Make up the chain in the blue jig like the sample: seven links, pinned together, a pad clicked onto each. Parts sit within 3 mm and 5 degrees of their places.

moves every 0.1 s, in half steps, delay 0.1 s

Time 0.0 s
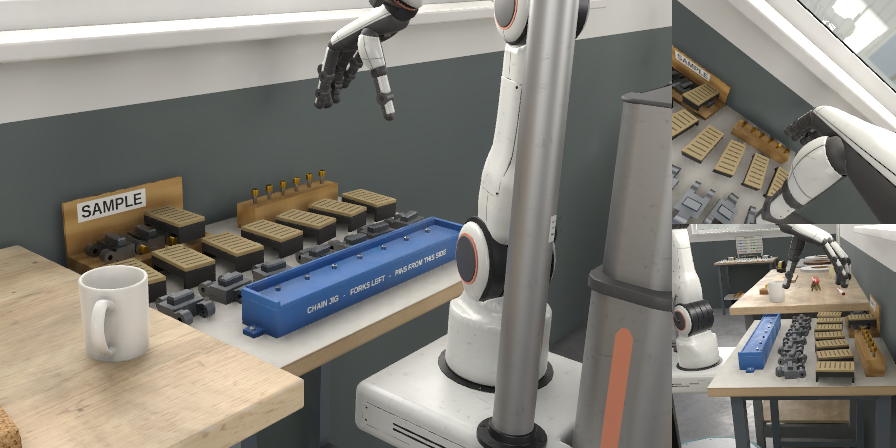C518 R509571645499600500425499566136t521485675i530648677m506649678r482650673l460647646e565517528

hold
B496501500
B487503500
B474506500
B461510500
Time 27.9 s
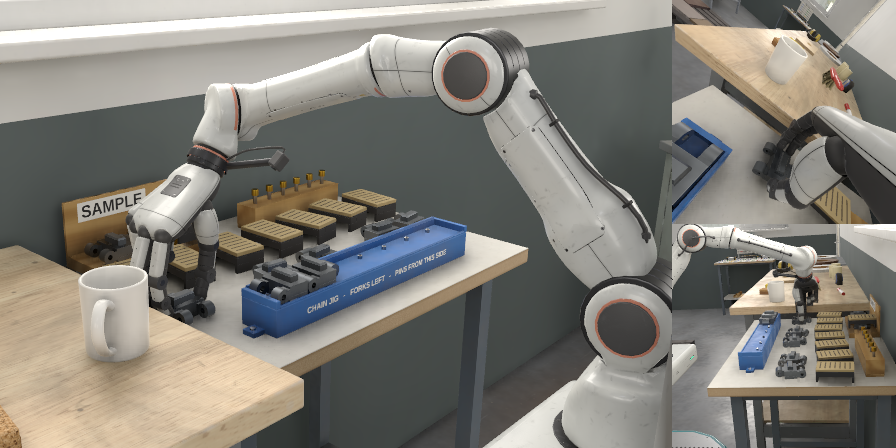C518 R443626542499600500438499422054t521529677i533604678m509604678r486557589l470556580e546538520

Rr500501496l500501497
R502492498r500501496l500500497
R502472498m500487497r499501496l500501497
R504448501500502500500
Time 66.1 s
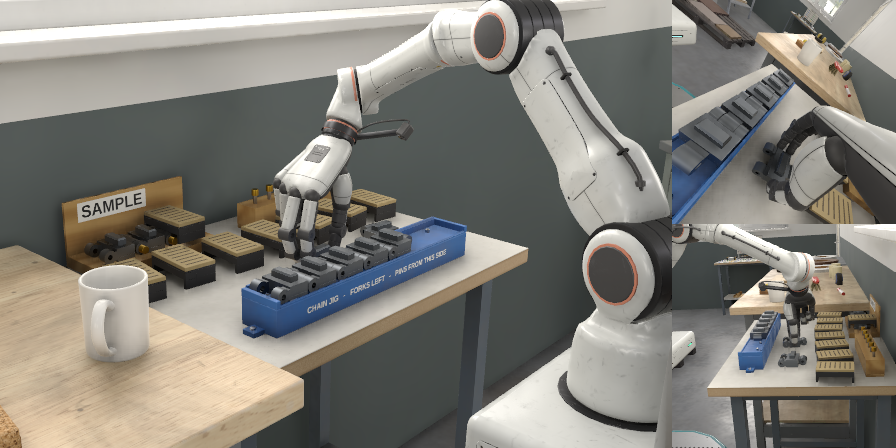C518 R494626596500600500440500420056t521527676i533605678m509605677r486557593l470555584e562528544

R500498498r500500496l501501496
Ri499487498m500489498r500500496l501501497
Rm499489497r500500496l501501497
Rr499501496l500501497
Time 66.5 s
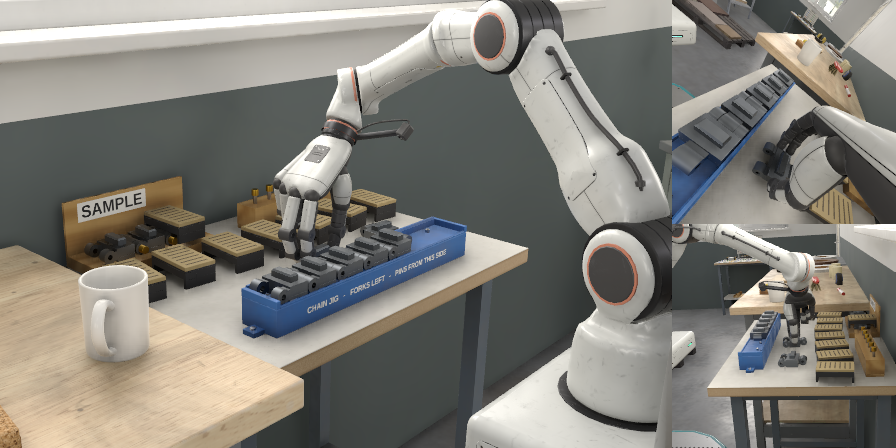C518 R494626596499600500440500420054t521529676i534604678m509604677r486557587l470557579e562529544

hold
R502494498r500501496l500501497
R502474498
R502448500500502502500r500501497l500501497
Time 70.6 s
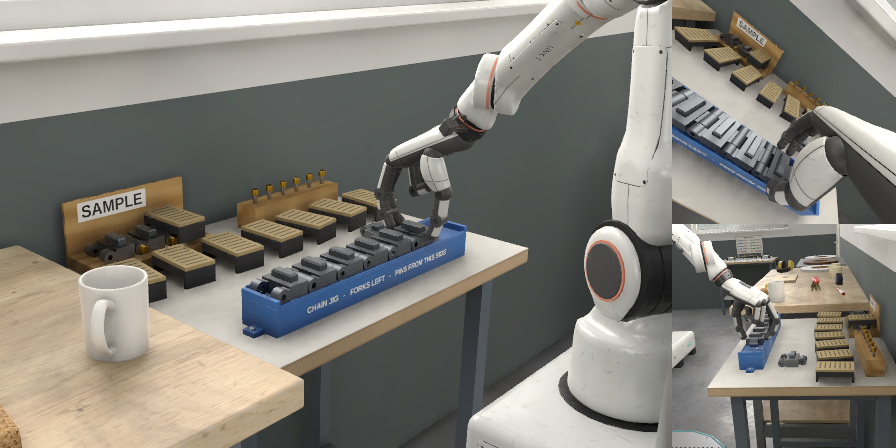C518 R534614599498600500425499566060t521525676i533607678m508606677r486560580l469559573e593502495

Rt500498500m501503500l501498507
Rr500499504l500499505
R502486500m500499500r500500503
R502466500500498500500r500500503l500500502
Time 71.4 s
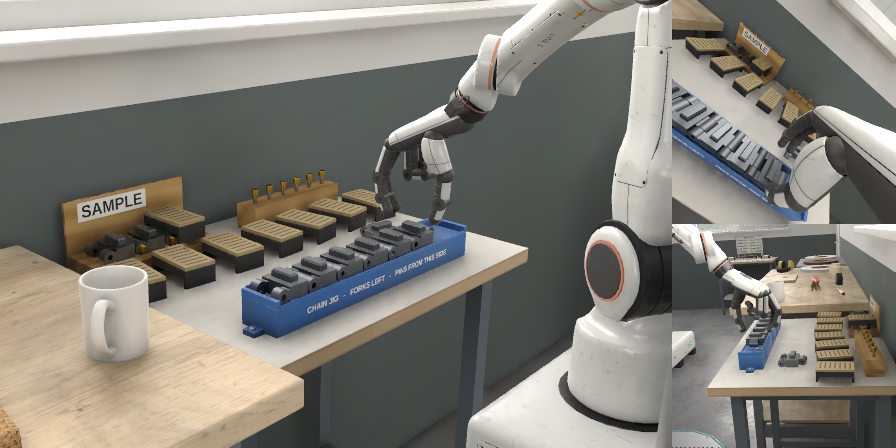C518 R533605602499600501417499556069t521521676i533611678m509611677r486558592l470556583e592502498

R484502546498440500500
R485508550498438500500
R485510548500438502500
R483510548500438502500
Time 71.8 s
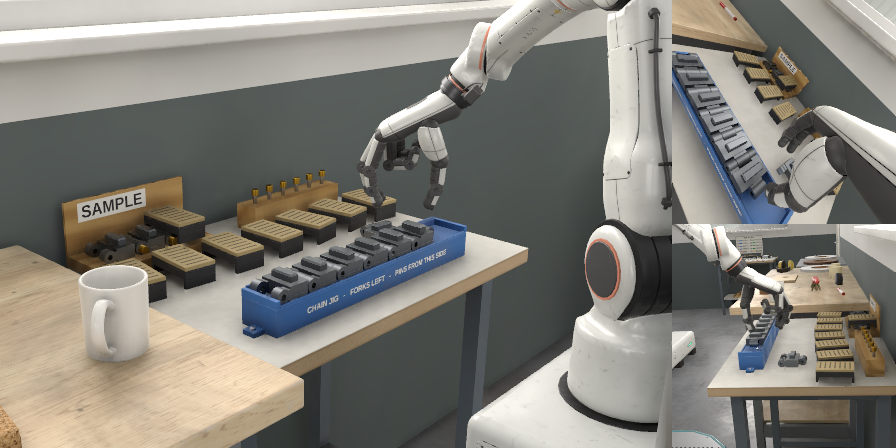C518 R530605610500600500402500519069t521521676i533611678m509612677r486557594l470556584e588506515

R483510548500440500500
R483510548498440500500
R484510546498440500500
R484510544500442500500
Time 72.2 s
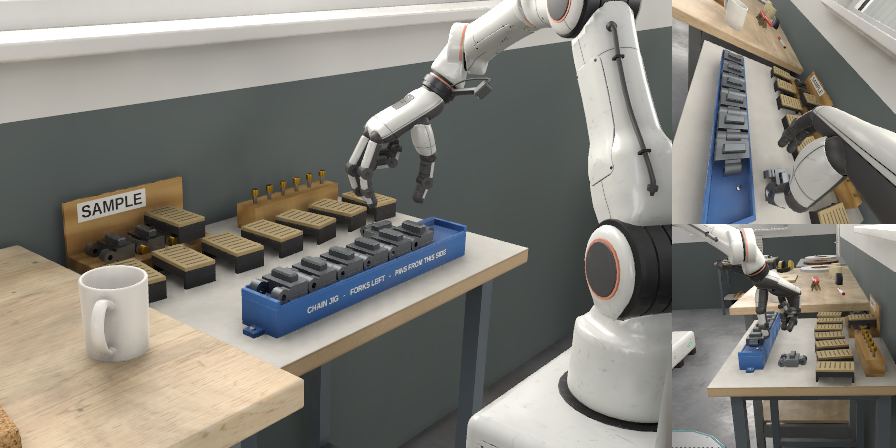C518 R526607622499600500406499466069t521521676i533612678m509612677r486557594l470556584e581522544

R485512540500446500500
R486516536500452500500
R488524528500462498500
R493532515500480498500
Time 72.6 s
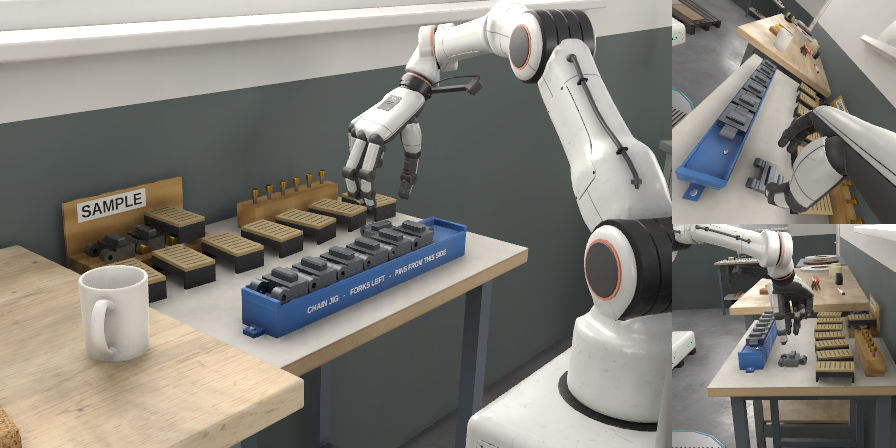C518 R523610630498600501424499435069t521521676i533612678m509612677r486557594l470556585e575536557

R499532504500492498500
R502516500
R500502498500500500500
hold
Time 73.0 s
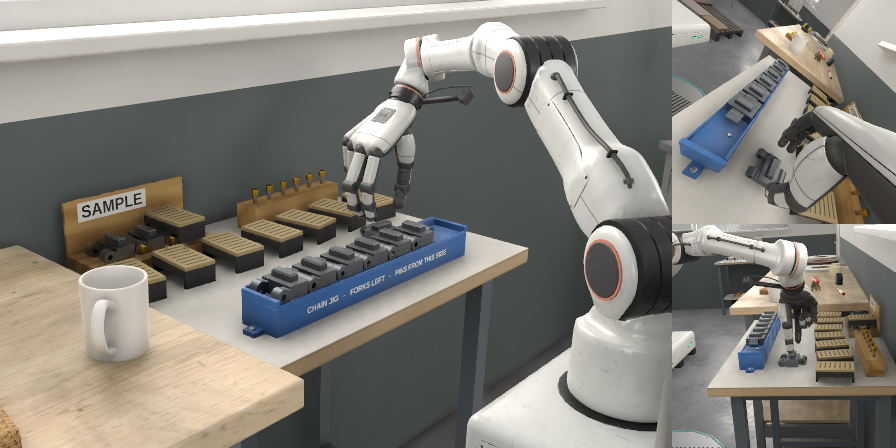C518 R523616633499600501431500428069t521521676i533612678m509612677r486557594l470556585e573543562

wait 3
R501498496
hold
hold
R500510498
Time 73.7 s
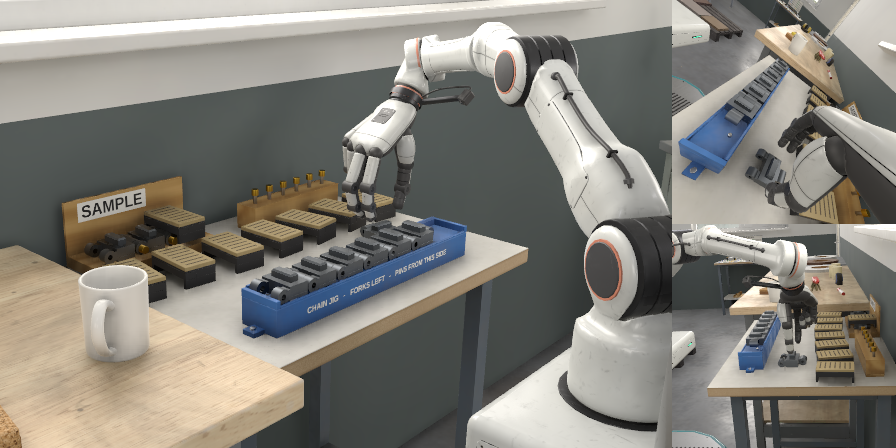C518 R523616632499600500430500428069t521521676i533612678m509612677r486557594l470556585e573543561

R501524496
R501532496
R500530498500500500500
R500528498
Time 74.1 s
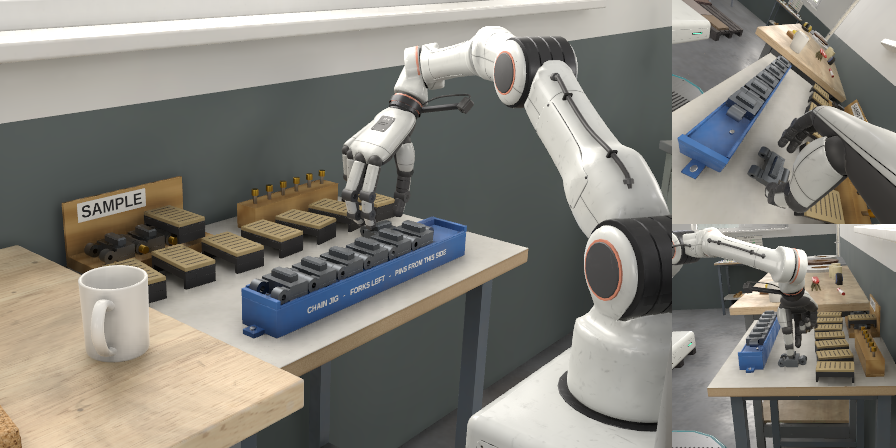C518 R522621632500600500430500428069t521521676i533612678m509612677r486557594l470556585e573544562

R500524498
R500512498
hold
hold
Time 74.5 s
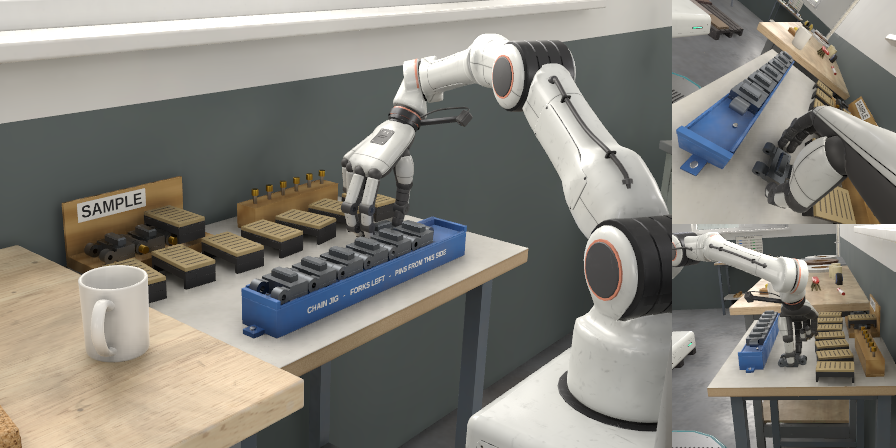C518 R522626632500600500430500428069t521521676i533612678m509612677r486557594l470556585e573545563

Rt500505500i500495500m500496500
hold
Ri500495500m500496500
Rt500504500i500495500m500496500
Ri500495500m500496500
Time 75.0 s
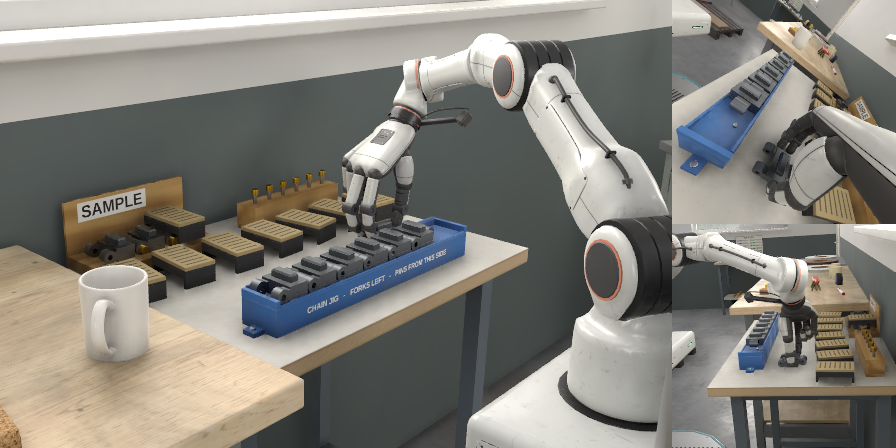C518 R522626632499600500430500428060t521526676i533607678m509608677r486557594l470556585e573545562

Rt500499500i501500500m500496500
Rt500501500i500499500m500501500
Rt501510499i500495499m500497499r500501498l500500498
Rt501520497i499490498m500493498r500500496l501500496
Rt502526495i499487497m500489497r500500496
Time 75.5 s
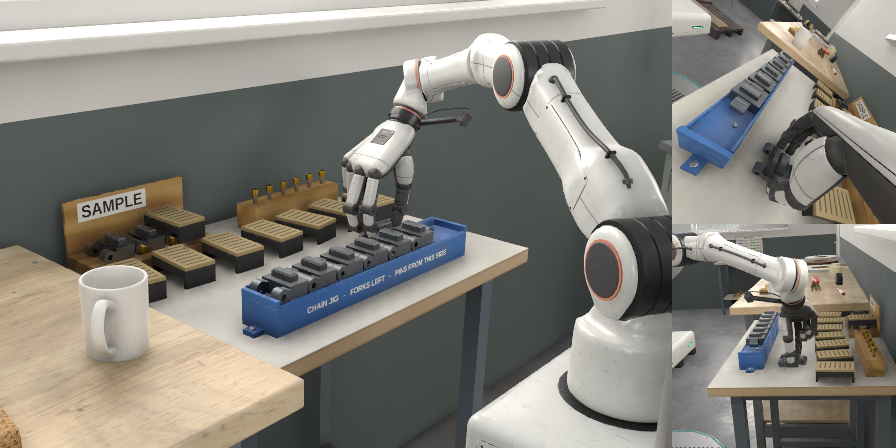C518 R522626632499600500430500428056t521527677i534604678m509605677r486557592l470556583e573545562

Rt502524495r500500496l501501496
Rt502525495i498486498m500488498r500500496l501501496
Rm500488497r500501496
Rr500501496l500501497
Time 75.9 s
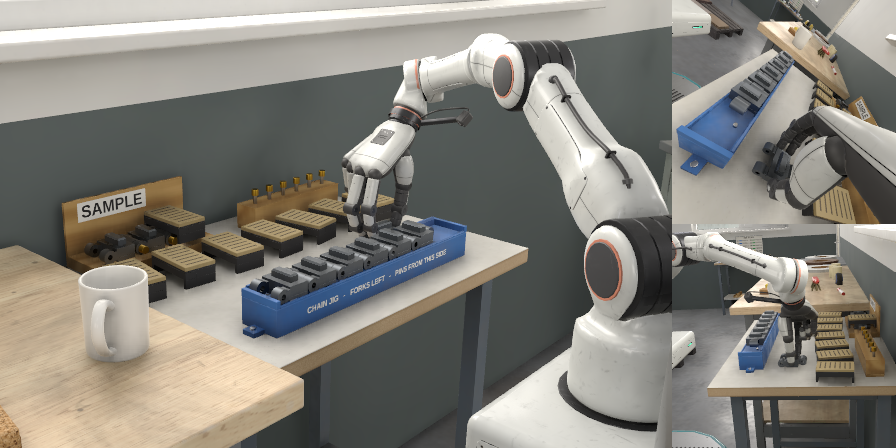C518 R522626632499600500430500428054t521528676i534604678m509604678r486557587l470557578e573545562

Rr500501496l500501497
R500486498
R502466498r499501497l500501497
R505444495500508500500
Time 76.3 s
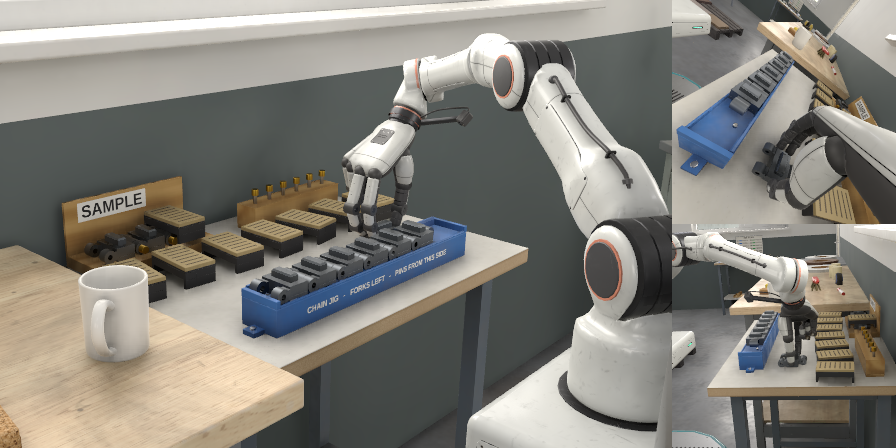C518 R522625632500600500430500428054t521528677i533604678m509604678r486558583l470558575e573545562

R511434488500520500500r499502498
R519440480500536500500
R527454471500550500500
R530468468500558500500i499487497m499489497r500502499l500501499
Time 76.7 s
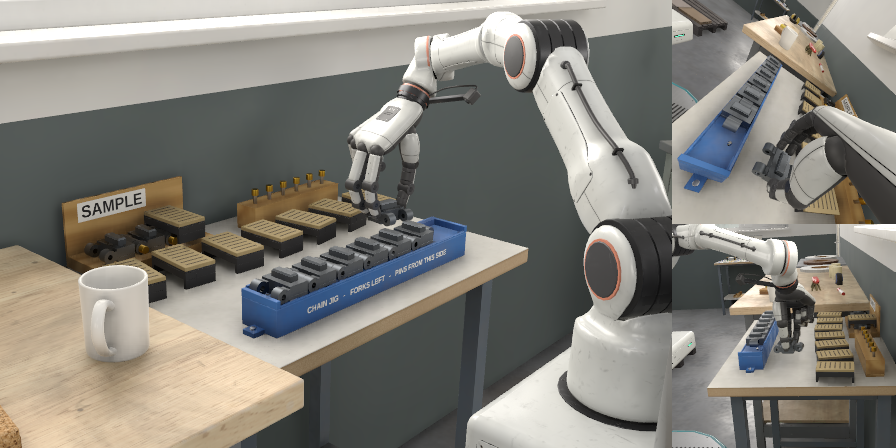C518 R525613630500600500420500440054t521528677i533603678m509604678r486559580l469559573e576535556

R532476466502564500500
R533478464502564500500
R534478465502564500500
R534480467502564500500
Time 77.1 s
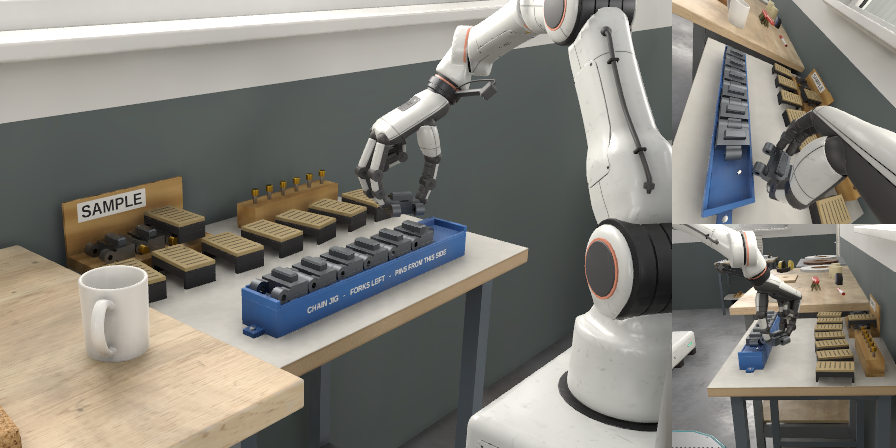C518 R531608623500600500402500482054t521528677i534603678m509604678r486561580l469560572e585517538

R534480467502562500500
R532480466502562500500
R532480466502562500500
R530486468502558500500
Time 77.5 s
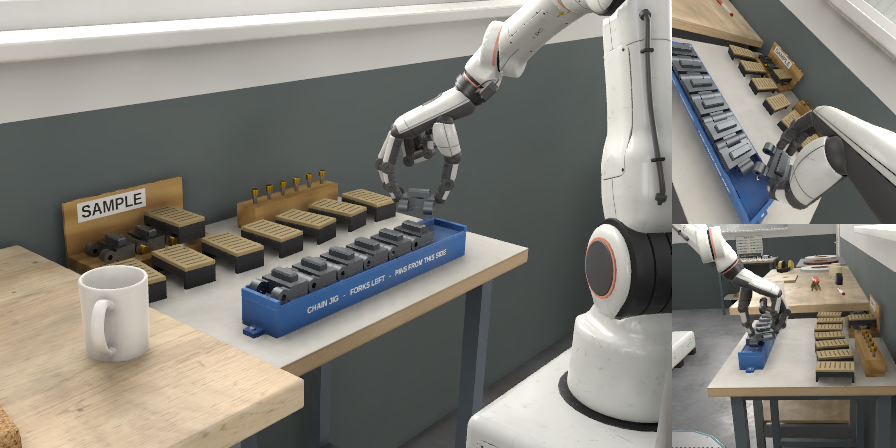C518 R539604616499600500407499536054t521528677i534603678m508604678r486561580l469560572e591504511

R526492473502550498500
R519506480500536498500
R509524488500518498500
R503530497500506498500
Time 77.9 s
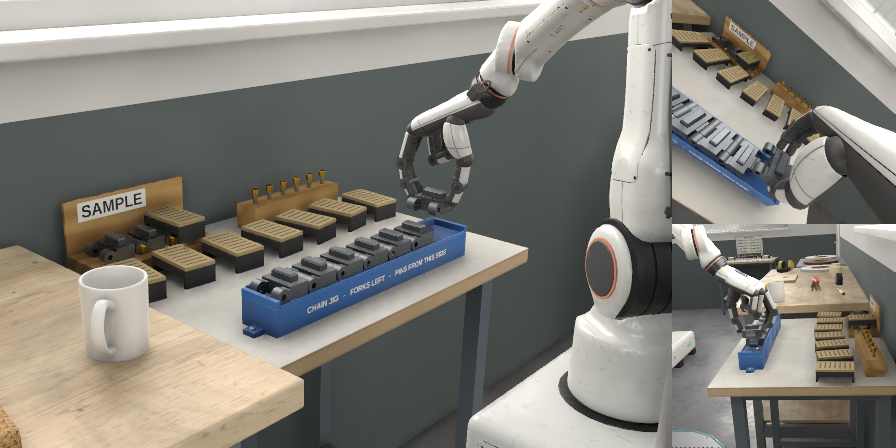C518 R544603611499600500423499564054t521528677i534603678m508604678r486561580l469560572e593502500

hold
hold
hold
R500498498
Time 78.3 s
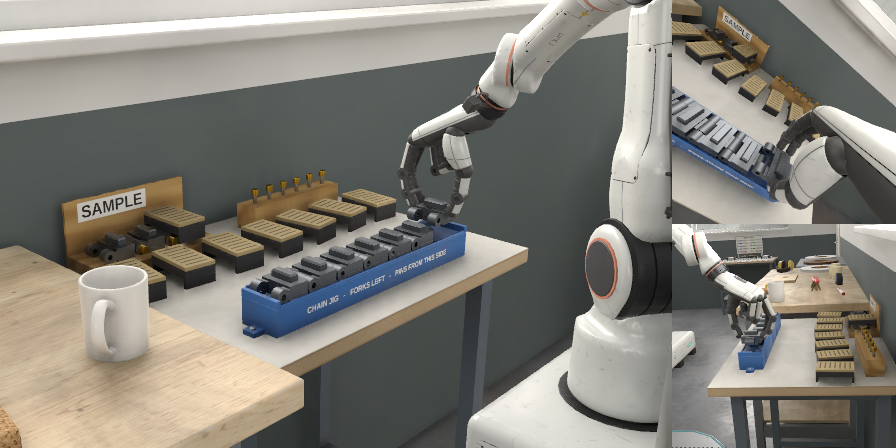C518 R545608611499600500425499566054t521528677i534603678m508604678r486561580l469560572e593502500

R500504498
R500516498502500498500
R500526500
R500528500
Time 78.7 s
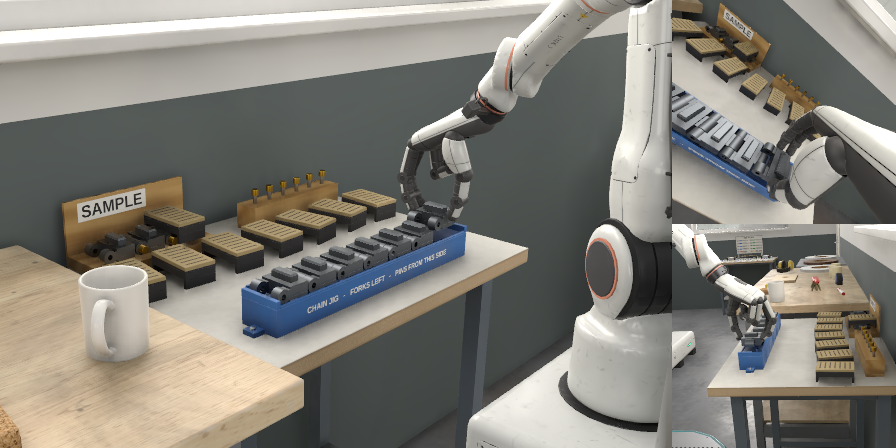C518 R545610610500600501425499566054t521528677i534603678m508604678r486561580l469560572e593502500

R500518498
R502506498
hold
hold
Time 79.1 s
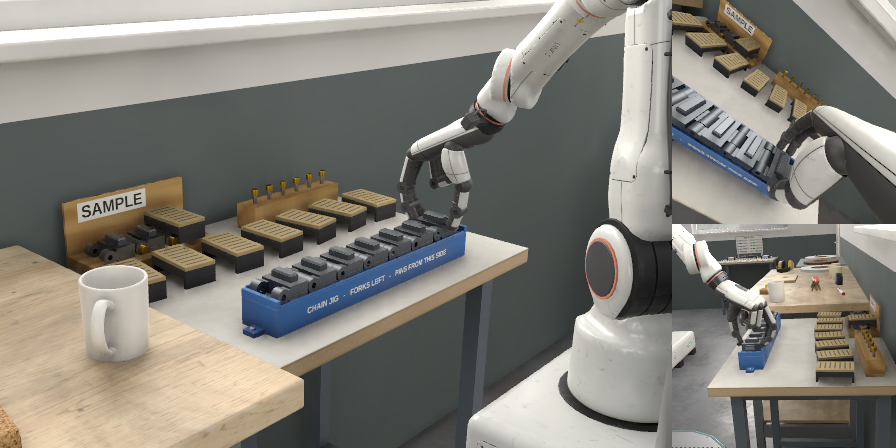C518 R545614611500600501425499566054t521528677i534603678m508604678r486561580l469560572e592503502

R500498498
R500500498500502500500t501513498i499493499m500494499
Rt500499500i500499500m500499500
Ri500501500m500501500
Rt500499500i500502500m500502500
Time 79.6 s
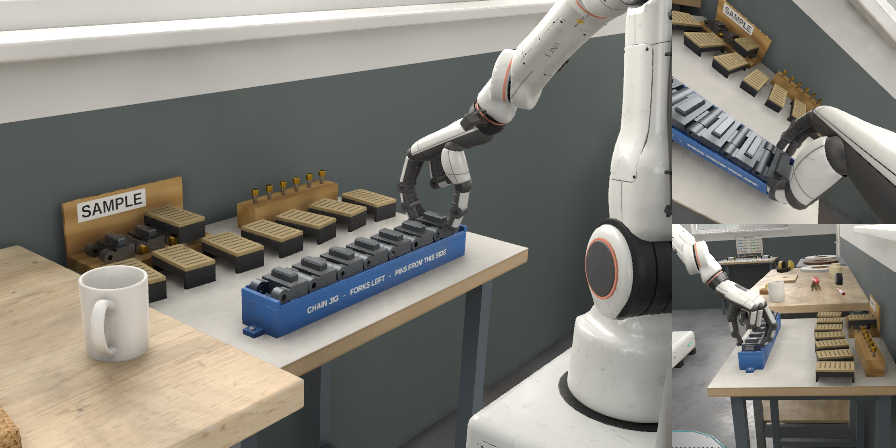C518 R545614611500600502425499567057t521526677i534604678m509604678r486561580l469560572e592503502

Rt500499500i500503500m500503500
Rt500498500i500503500m500503500
Rt500495500i500505500m500507501r500497504l501498504
R500498500t500496500m500504501r500496505l500498504
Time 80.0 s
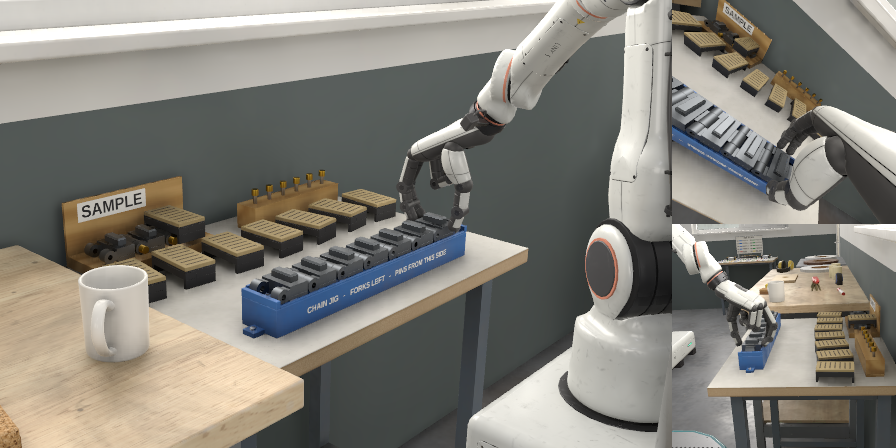C518 R545614611500600501425499567062t521525677i534608678m509608678r486561580l469560572e592503502

Rt500498500m500502500r500498509l501497508
Rr500500506l500499505
R500486498r500500504l500500504
R500462500r500500503l500500502
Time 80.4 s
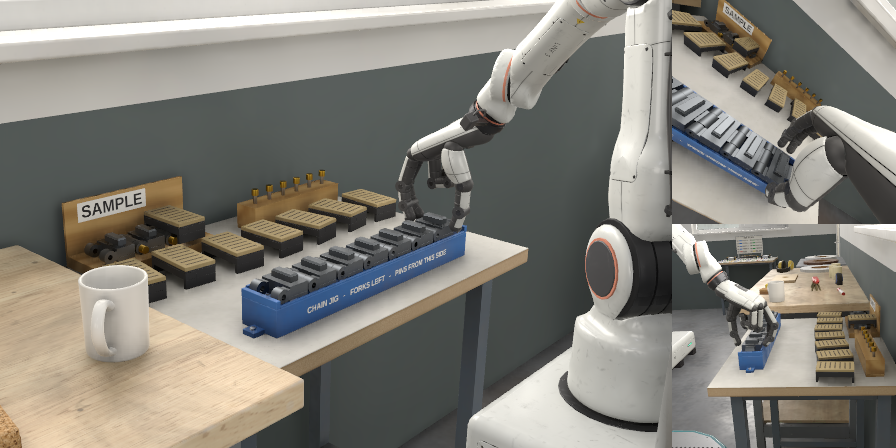C518 R545614611500600501425499567068t521522677i534611678m509611678r486558589l469557580e592503502

R500444500r500500503l501500502
R500440500r500500503l501500502
R500456498l501500502
Rr500499502
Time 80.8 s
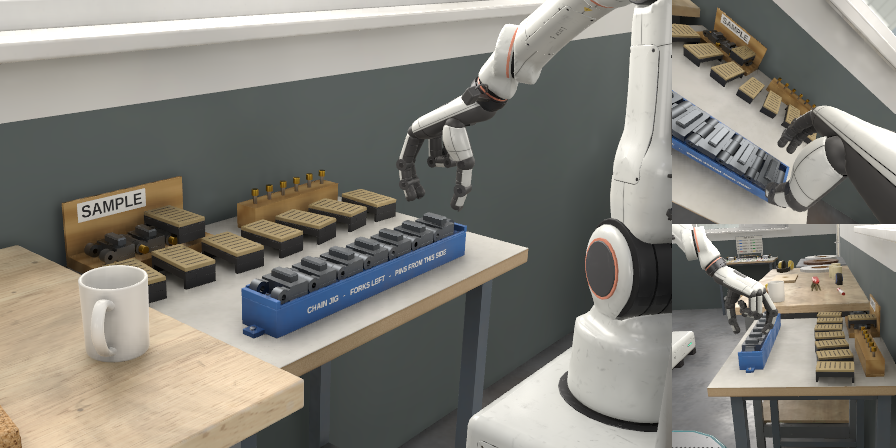C518 R545602611500600502425499567068t521522677i534611678m509611678r486558592l469557583e593502498

Rl500499501
R500500500l500499501
hold
hold
hold
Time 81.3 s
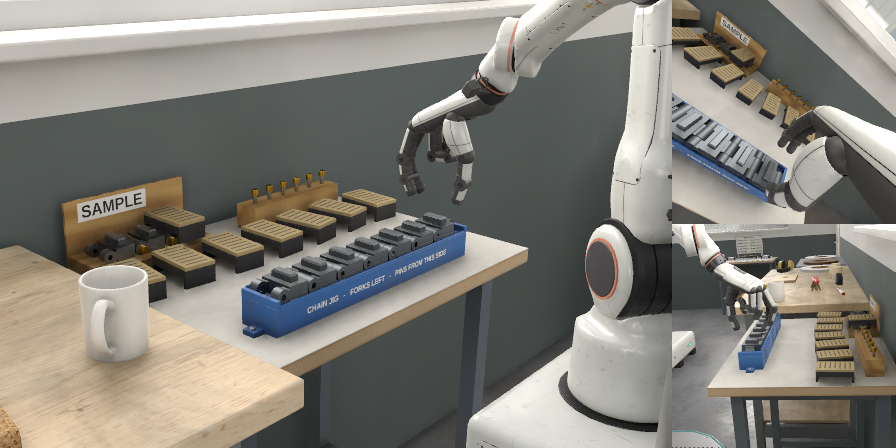C518 R544601611500600501425499567068t521522677i534611678m509611678r486557594l469556584e593502497

R500500500
hold
R500500500
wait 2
B499497500
B495488500
B490475500
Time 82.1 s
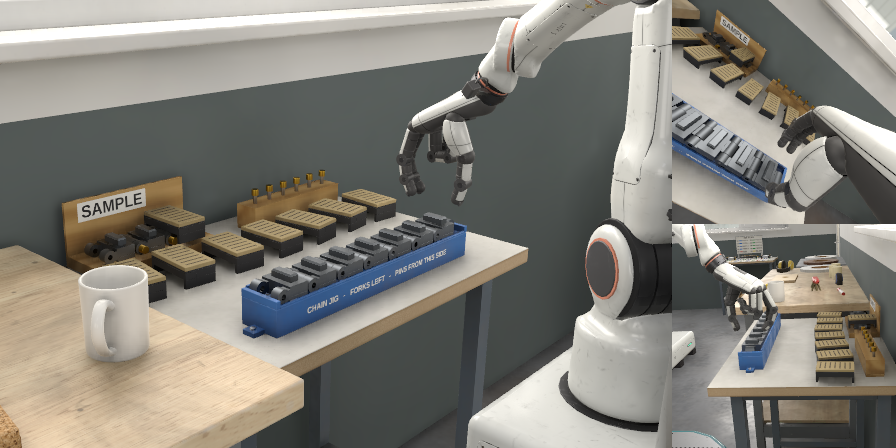C518 R545602611500600501425499567068t521522677i534611678m509611678r486557594l469556584e594502497

B485463500
B481453499
B478447499
B478445499
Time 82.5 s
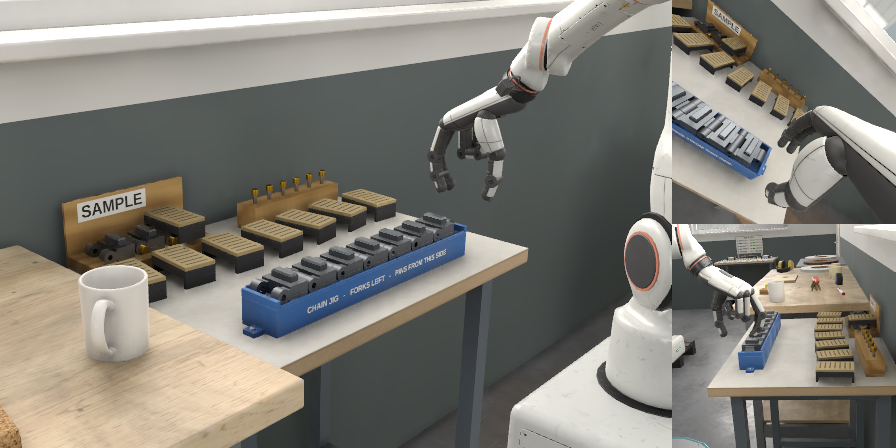C518 R565602621500600501426499567068t521522677i534611678m509611678r486557594l469556584e614502507

B477444500
B479448500
B482455500
B485463499
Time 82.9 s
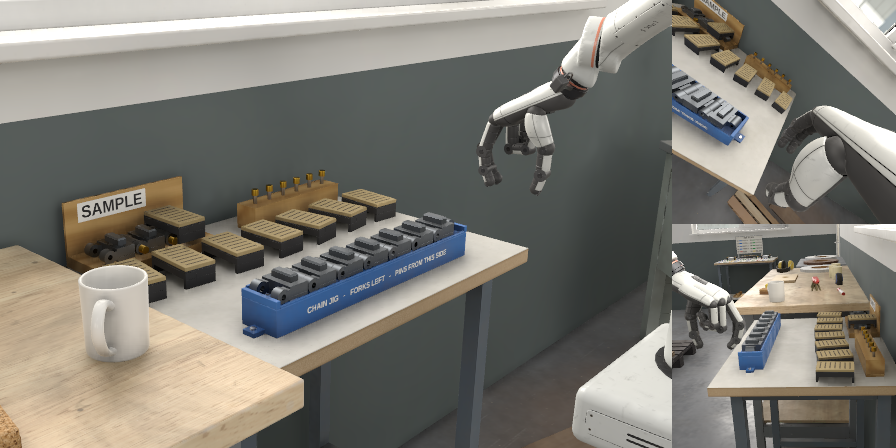C518 R588601632500600501426499567068t521522677i534611678m509611678r486557594l469556584e636502518

B490475499
B495488500
hold
hold
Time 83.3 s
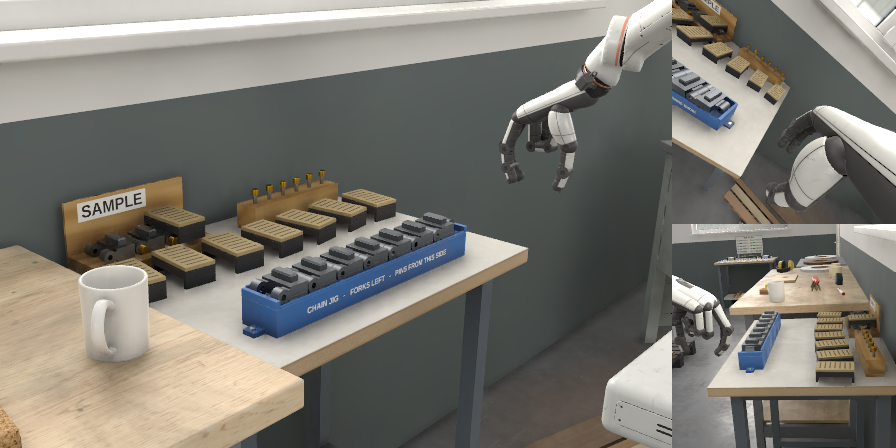C518 R594602635500600501426499567068t521522677i534611678m509611678r486557594l469556584e643502522

hold
hold
hold
hold
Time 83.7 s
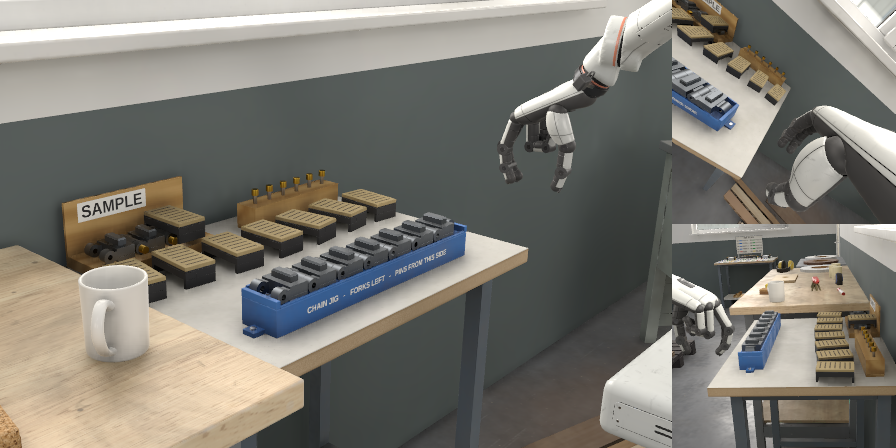C518 R594602635500600501426499567068t521522677i534611678m509611678r486557594l469556584e642502521

hold
Rt500498500i499503500m500498499
Rt500489502i497514502m499479489
Rt500476501i493525501m498463468
Rt501471499i491525499m500458447
Rt500475497i491521496m502475444
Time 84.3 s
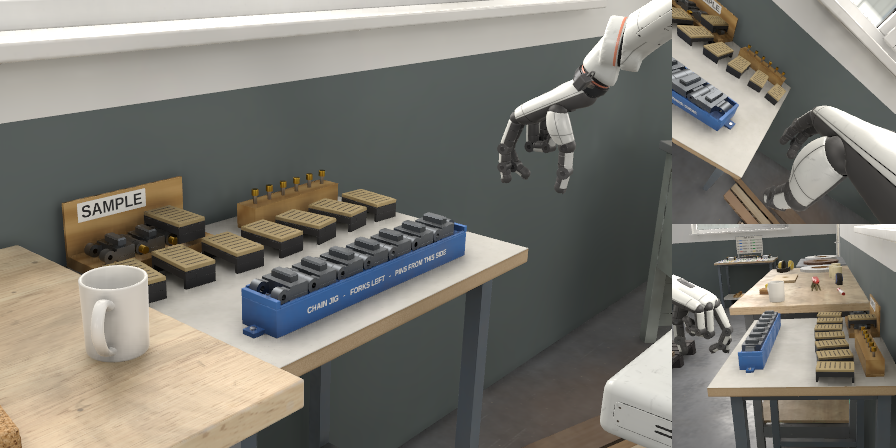C518 R594602635500600501426499567080t521504678i528632680m506579653r486557594l469556584e642502521

Rt500486497i495512497
hold
Rm500500496
Rt500505501i500499500
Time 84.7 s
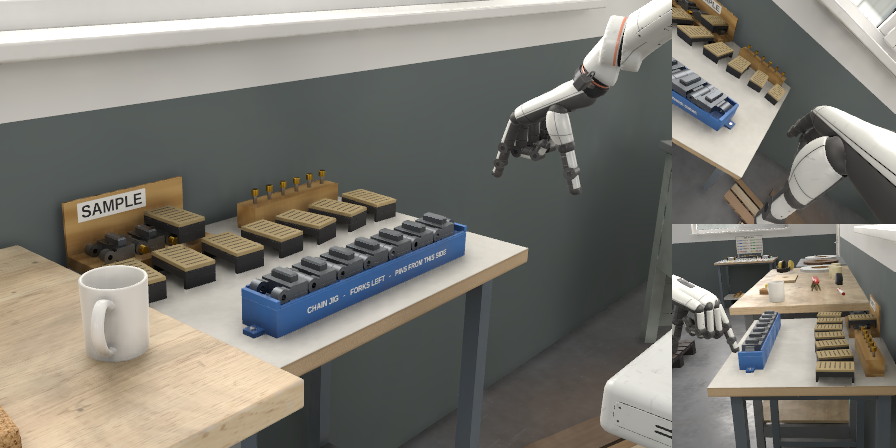C518 R594602635500600501426499567099t521485675i522648676m509562607r486557594l469556584e642502521

R484500498502498498500t500511502i499494502
R462500498507496497500t500515501i499489501
R431500495513494495500t500513500i500485501
R403500495519492490500t500510500i500488500
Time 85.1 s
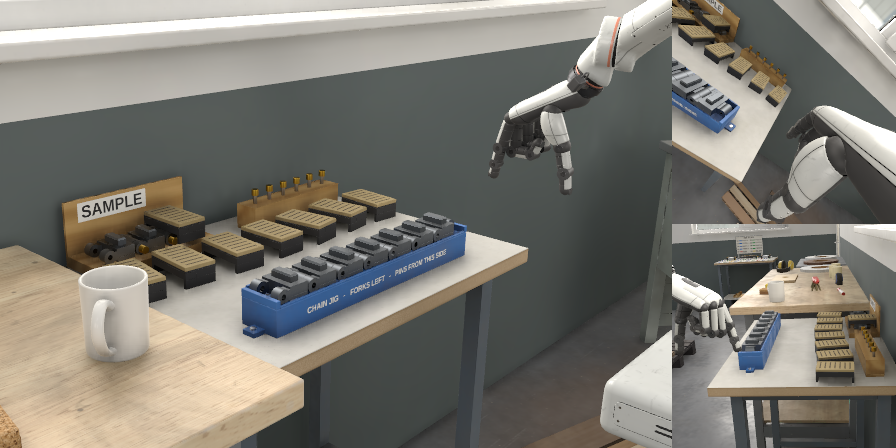C518 R590602635501600503425499566084t521496677i521641678m509562606r486557594l469556584e642502522

R385502493521488488500t500511500i500489500
R377502493523488491500t500513500i500488500
R379500493522488493500t500511500i500488500
R383500492522488493500t500510500i500489500
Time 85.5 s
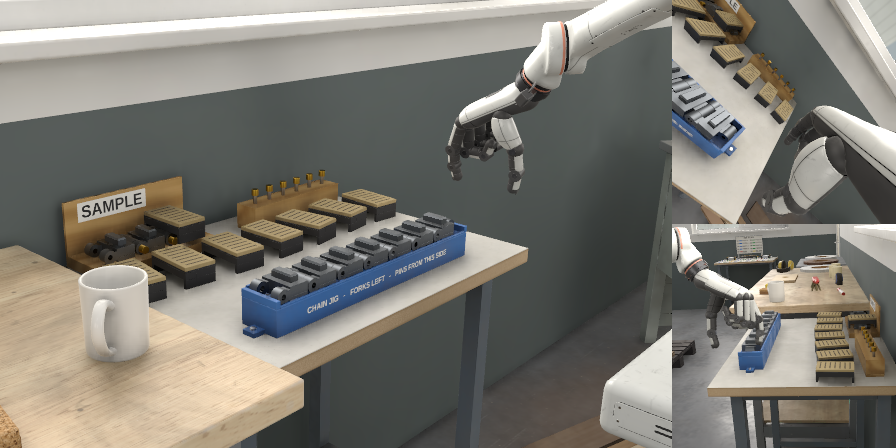C518 R567602635509598518420497560061t521511677i521624678m509562606r486557594l469556584e638503524

R387502493522488493500t500509500i500488500
R389502492520488492500t500509500i500488500
R389502492520488492500t500509500i500495500
R389502494522488493500t500502500i500495500
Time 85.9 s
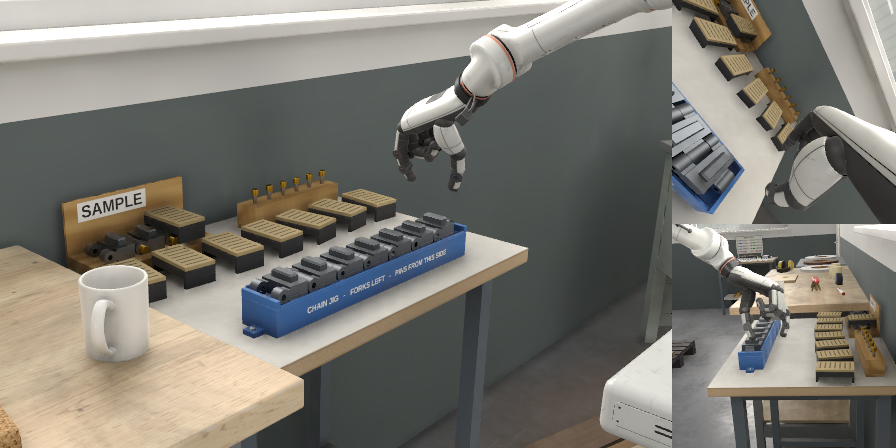C518 R539603635516592535414495551039t521525677i521607678m509562606r486557594l469556584e626506532

R385504493522488493500t500503500
R382504494523488491500i500496499
R382502496525486491500t501511498i501489498m500500497r500501497l501500498
R378502495525486491500t500503500i500497500m500500499r500500499l501500500
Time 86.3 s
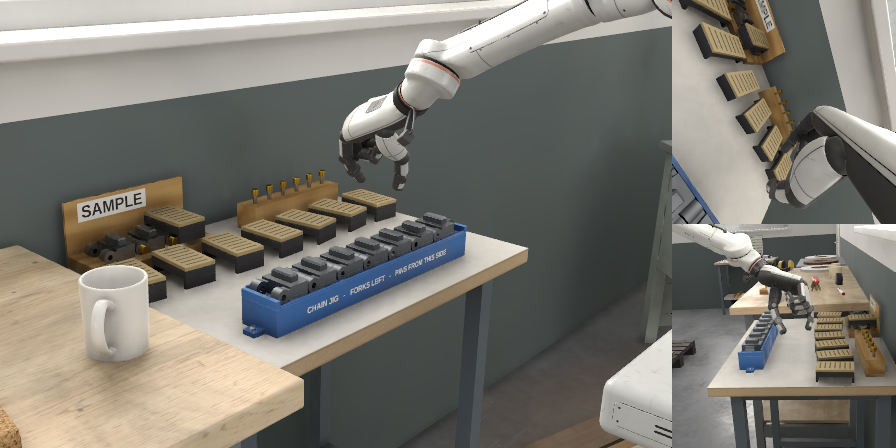C518 R514604635519584550410495543032t521529677i522603678m509562605r486557594l469556584e610512537

R376502495525488491500t501509498i501491499m500500497r500500497l501500498
R380502496525488491500t499496501i499505501m500500502r500500502l500500501
R380502496525486491500
R382504498525486491500
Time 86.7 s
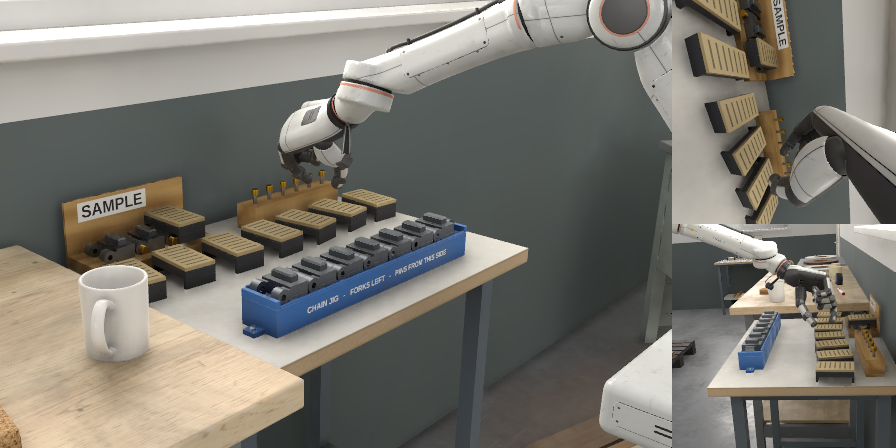C518 R490604634521575563407497535022t522536676i522597677m509562603r486557592l470556583e596521540

R384504499524486493500t500498500
R395506503522488493500
R416510510518490494500
R456516523513492497500
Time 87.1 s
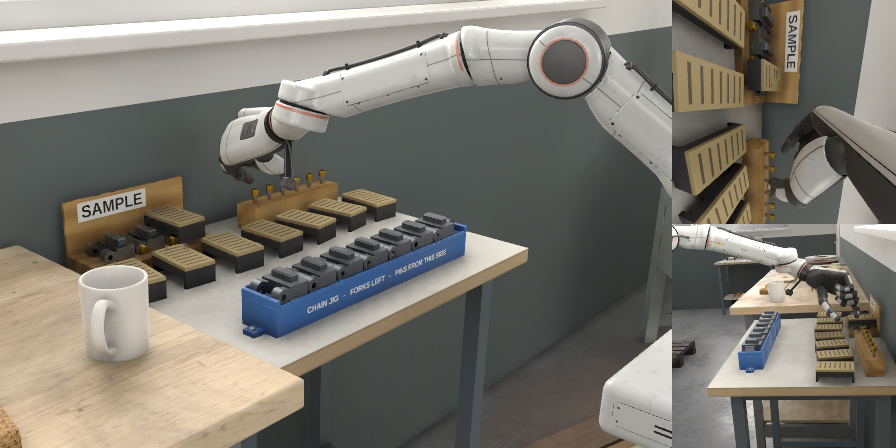C518 R465605634521562575404500527031t521530677i521603678m509562605r486557594l470556584e578538542

R489516530
R503508523
hold
hold
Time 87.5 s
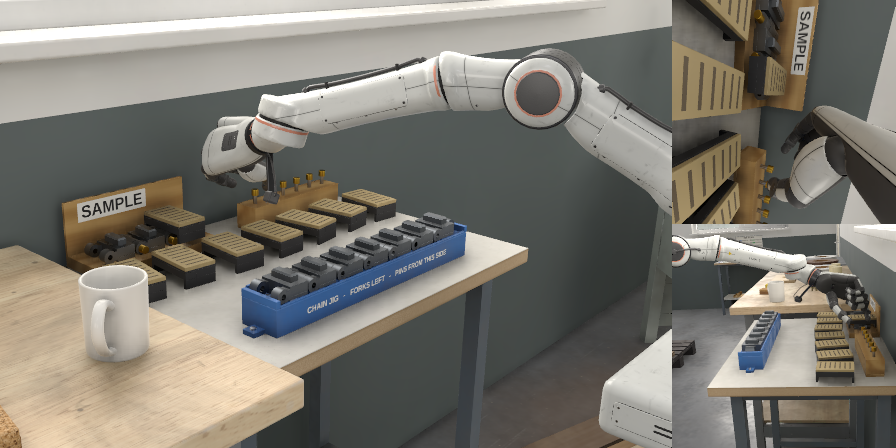C518 R459609639520558579403500524031t521530677i521603678m509562605r486557594l470556584e573546544

hold
R503498503
hold
R503498503
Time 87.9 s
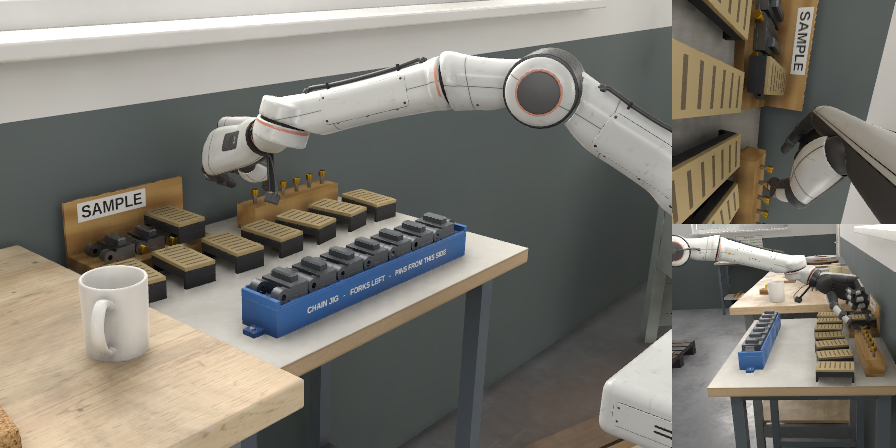C518 R459609639519557580403500524031t521530677i521603678m509562605r486557594l470556584e573546544

R505496503
hold
hold
hold
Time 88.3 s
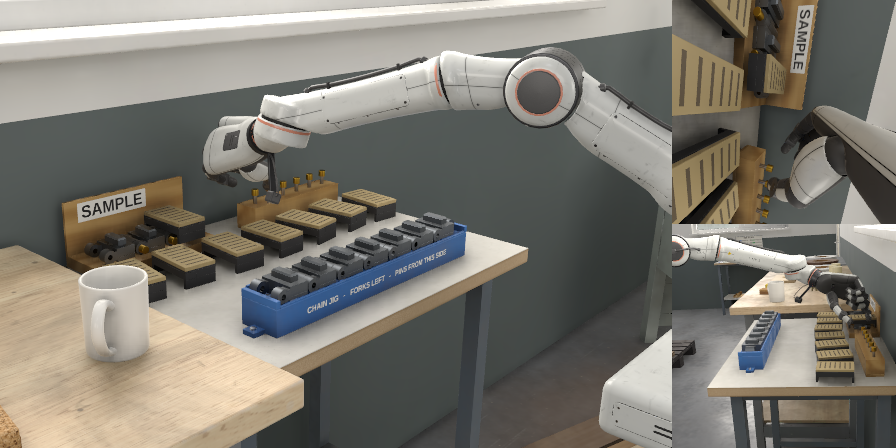C518 R459608640519557580403500524031t521530677i521603678m509562605r486557594l470556584e573546544

R507506508t500503500i500497500
R509514514t500509500i500491500
R510518519t500512500i500488500
R508514520t500501500i500499500
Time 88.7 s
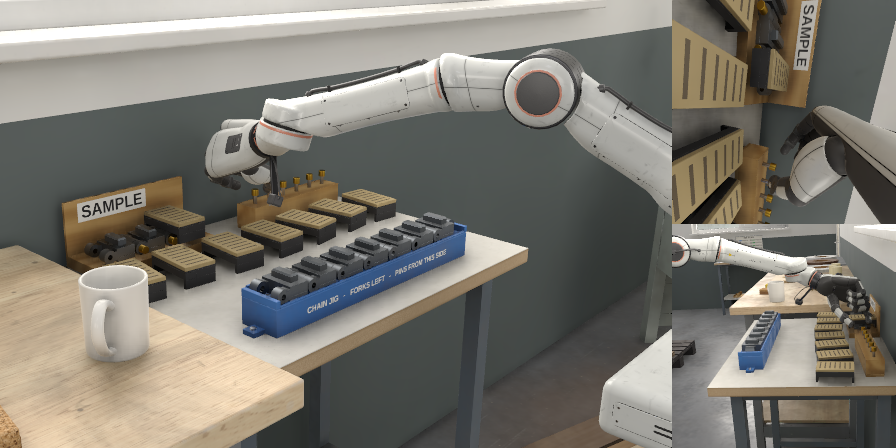C518 R460611643519558579403500524019t521538677i522595678m509562605r486557594l470556584e573547546

R508512520t500504499i500495499m500500498r500500498l500500499
R508512518t500501500i500497500m500500501r499500500l501500500
R506506510t500503500m500500501
Rt500503500i500497500m500500501r500500501l500500501
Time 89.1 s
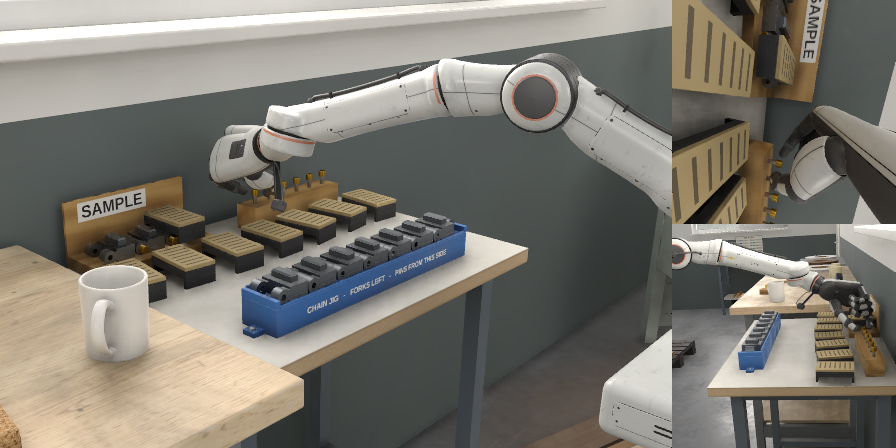C518 R461614646519558579403500524015t521541676i522592678m509562606r485557594l470556584e573549547

R502496500t500501500
Rt500505499i500494498m500500497r500500498l500500498
Rt500503500i500495500m499500500r500500499l501500500
Rt500503501i500497501m500500501r500500501
Rt500502501i500498501r500500501
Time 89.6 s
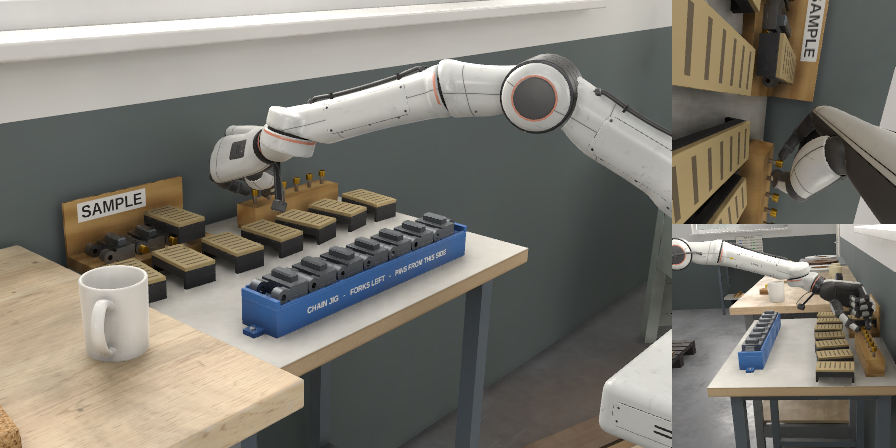C518 R461614646519557580403500524008t521545676i522586677m509562604r486557593l470556584e573549548

Rt500504500i501495500
Rt500506500i501494500
Rt500505500i501494500
Rt500501500i500499500
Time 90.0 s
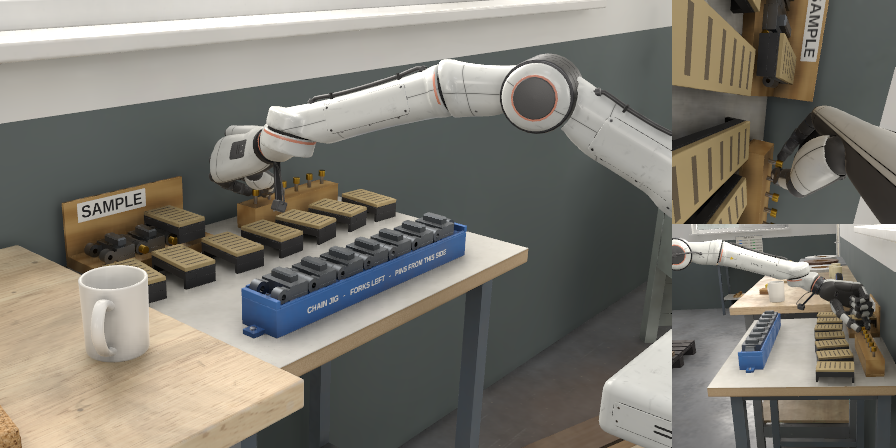C518 R461614646519557580403500524002t522548677i523582679m509562606r486557594l470556585e573549548

Rt500503498i500495498m500500499r500500499l500500499
Rt501507497i501492497m500500496r500500496l500500497
Rt501510497i502490496m500499495r500500496l501500496
Rm500500495r500500496l501501496
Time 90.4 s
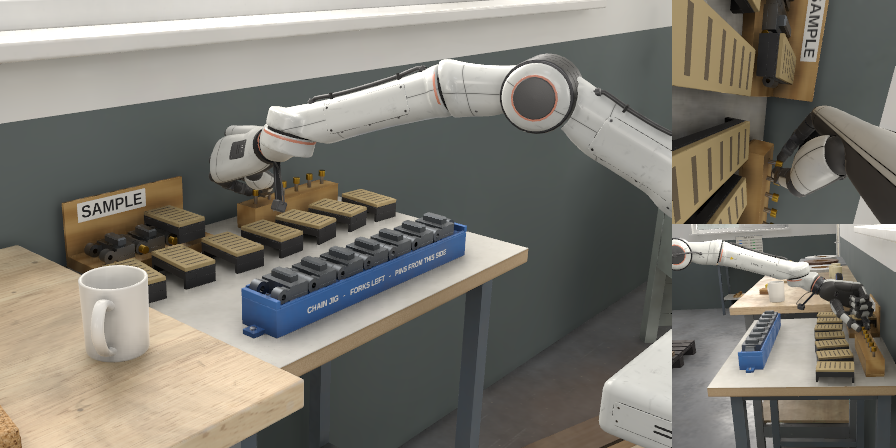C518 R461614646519557580403500524000t522549676i523580678m509562603r486557591l470556582e573549548

Rm500500495r500500496l501501496
Rm500500496r500500496
Rm500500496r500501496l500501497
Rm500500496r500501496l500501497
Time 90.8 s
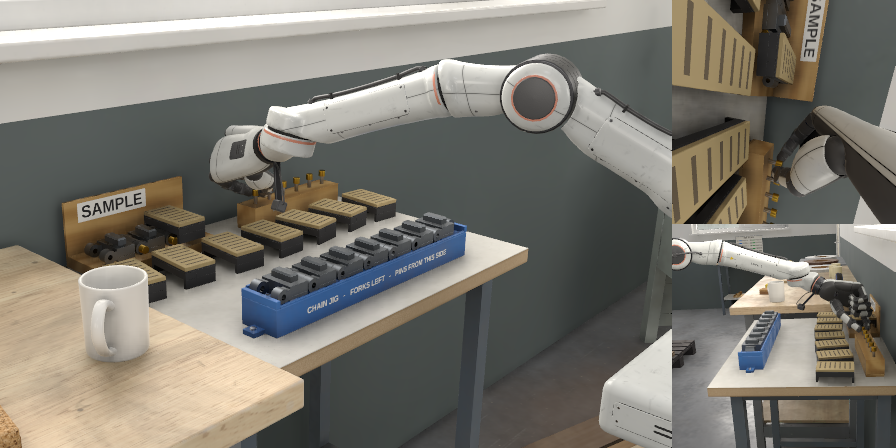C518 R461614646519557580403500524000t522550676i523580678m509562598r486557587l470557578e573549548

Rm500500496r500501496l500501497
R503496497m500500496r500501496l500501497
Rm500501496l500501497
Rr499502498l500501498
